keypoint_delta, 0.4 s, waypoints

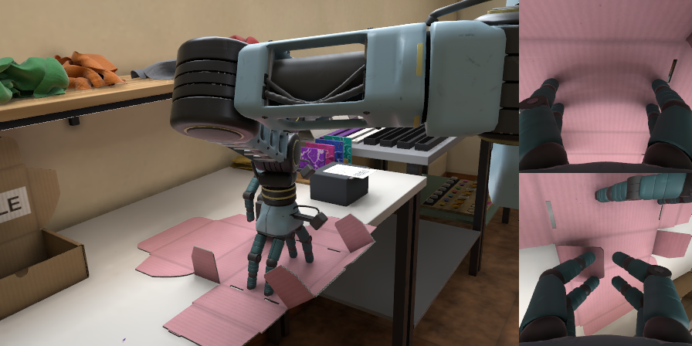R -13 370 876, -30 87 -39, -53 -49 -69, 20, tips 19 -20 132, 19 16 131, -19 16 131, -19 -16 131. L 19 414 739, -1 100 0, -61 0 -80, 112, tips 19 66 131, 19 -66 131, -19 -66 131, -19 66 131. Base. Camera 428, -2 30 96, 100 5 0

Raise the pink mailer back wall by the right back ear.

R512446483511506617499533597t500498499i500504500m500504500r500495500 L500507500507500508494500490t500497501i500504502m500502500r500499501 B500500500
